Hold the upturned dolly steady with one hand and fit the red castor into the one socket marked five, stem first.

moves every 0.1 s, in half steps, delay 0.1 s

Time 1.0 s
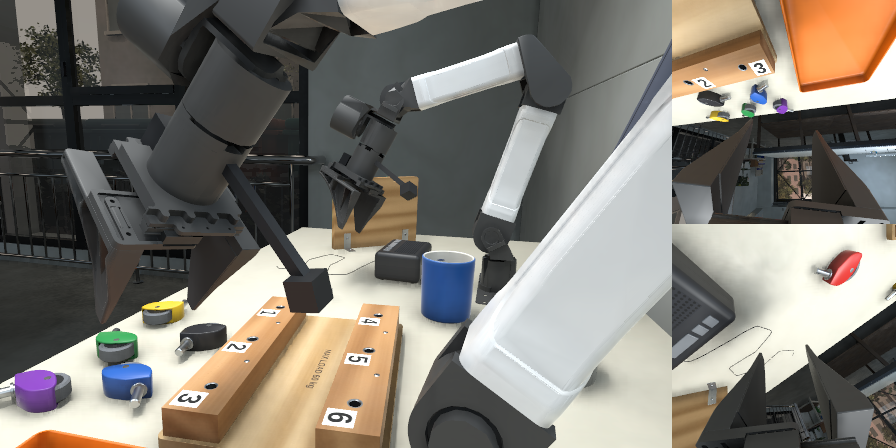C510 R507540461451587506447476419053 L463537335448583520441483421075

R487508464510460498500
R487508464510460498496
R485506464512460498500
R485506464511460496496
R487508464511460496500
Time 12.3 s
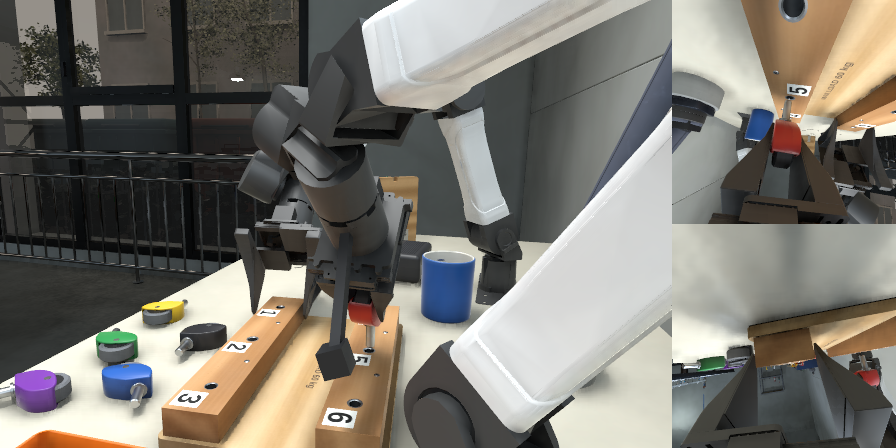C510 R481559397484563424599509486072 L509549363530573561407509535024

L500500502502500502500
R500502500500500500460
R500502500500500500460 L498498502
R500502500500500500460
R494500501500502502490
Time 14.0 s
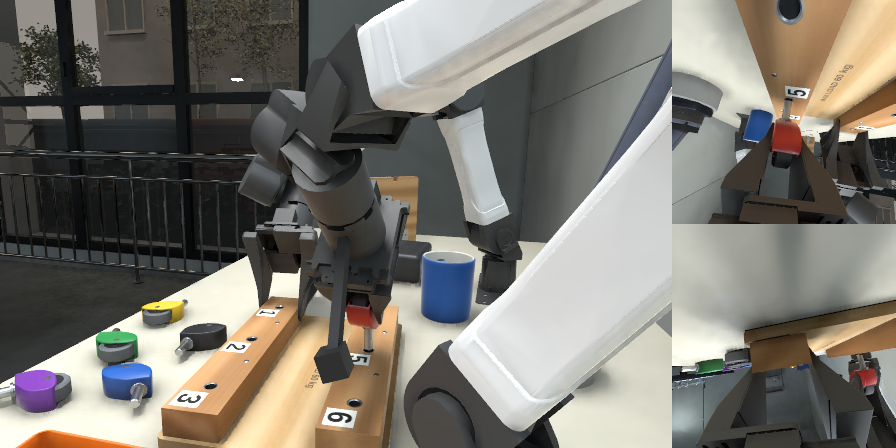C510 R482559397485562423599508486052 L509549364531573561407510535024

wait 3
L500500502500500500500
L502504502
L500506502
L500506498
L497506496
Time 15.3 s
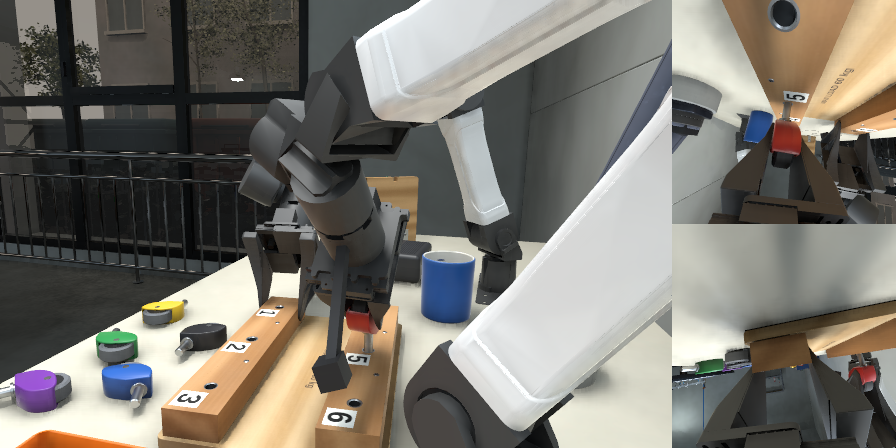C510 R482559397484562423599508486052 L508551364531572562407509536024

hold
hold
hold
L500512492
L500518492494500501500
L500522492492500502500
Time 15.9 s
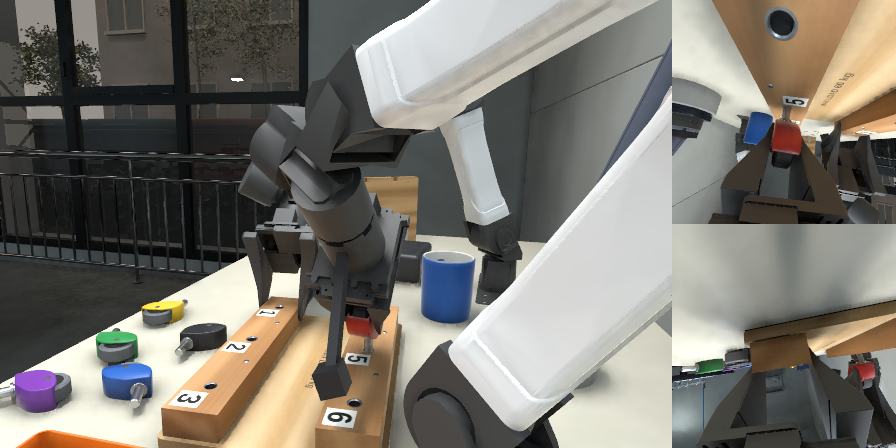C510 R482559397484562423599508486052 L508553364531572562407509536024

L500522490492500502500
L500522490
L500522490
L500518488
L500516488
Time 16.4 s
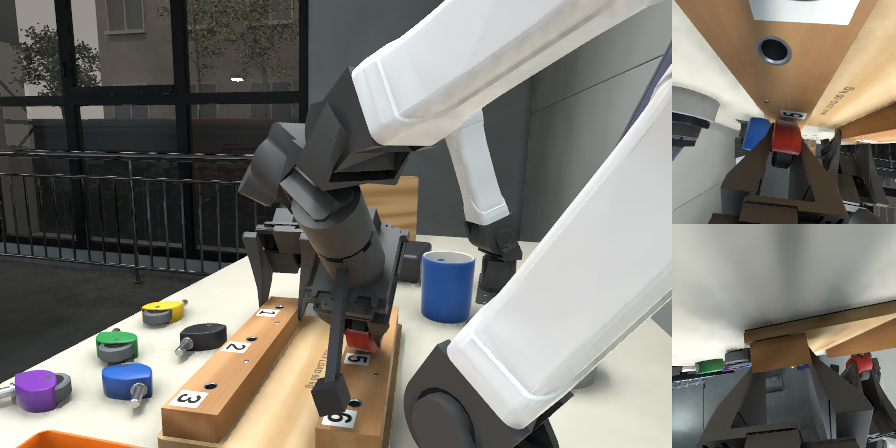C510 R482559397484562423599508486052 L508556364531573561407509536024

hold
hold
R496500501500502502523 L499506494496500501524
R496498501 L498498498498500500536
R498484511 L497478494
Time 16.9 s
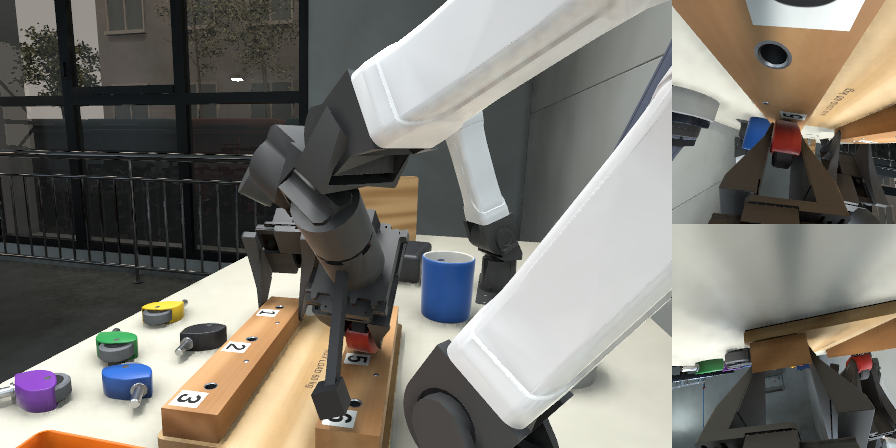C510 R481559397484563424599508486075 L509556364532572562407510536048

R502464520500500502500 L492454489500500502500
R504442530 L488430482
R507432537 L487416476
R508430543 L489410476
R510436543 L489412478
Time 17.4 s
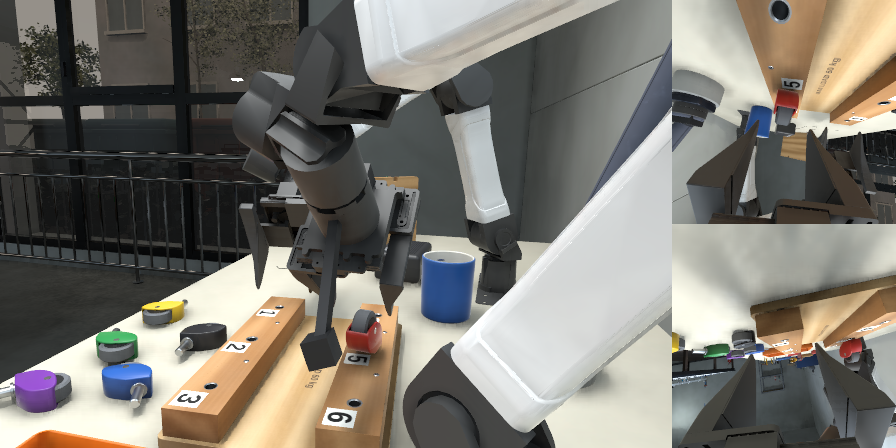C510 R482547404483563424599509485075 L506541360531572562407509536060

R510444539 L492422481
R506456531 L495438485
R504472520 L498462490
hold
hold
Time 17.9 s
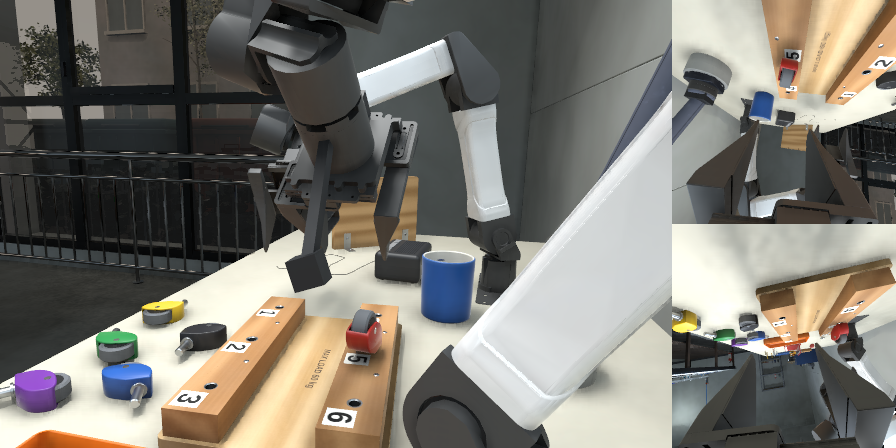C510 R484538410483563424599508485075 L505528357531572562407509536060

L500498500
hold
hold
hold
hold
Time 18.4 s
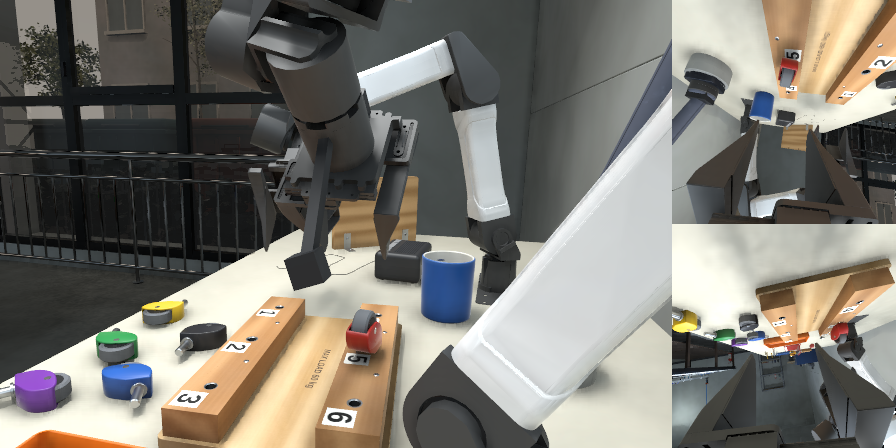C510 R484538410483563424599508485075 L505528357531573562407509536060

hold
hold
hold
hold
hold
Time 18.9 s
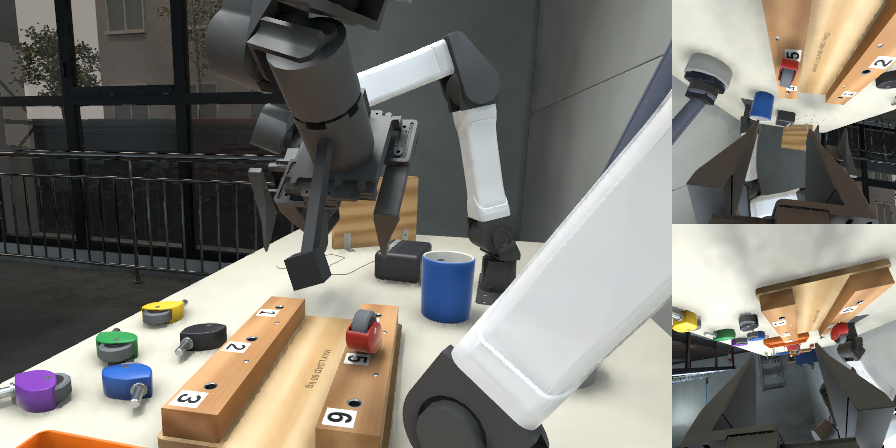C510 R484538410483563424599508485075 L505528357531573562407509536060

done
